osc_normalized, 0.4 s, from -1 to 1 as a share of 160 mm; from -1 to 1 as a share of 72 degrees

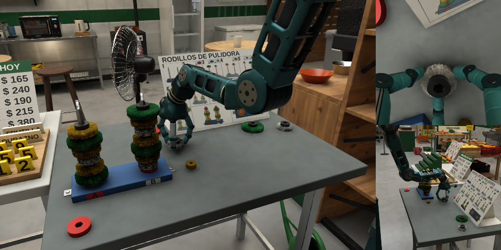R 515 -47 23, 0 0 -100, -97 -24 0, 50, tips 0 -32 153, 29 17 153, -29 17 153. Base. Camera -96 447 452, 67 -61 -42, -68 -74 -2

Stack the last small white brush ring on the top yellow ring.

[0.051, 0.093, 0.449, -0.001, -0.002, 0.071, 0.54, 0.000, 0.047, -0.017, -0.056, -0.032, -0.027, 0.056, -0.033, -0.025, 0.000, 0.000, 0.000]
